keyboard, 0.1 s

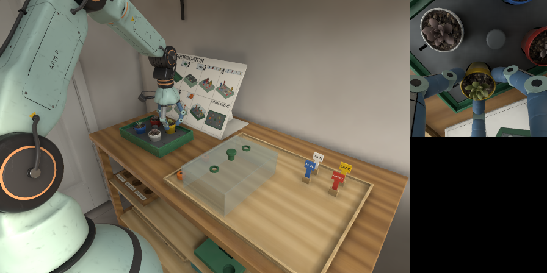R -148 409 832, -1 100 -1, 22 1 98, 40, tips 0 -29 146, 24 13 146, -24 14 146. Base. Camera 474, -1 49 87, 100 3 0

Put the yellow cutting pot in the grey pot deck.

> f3 x14
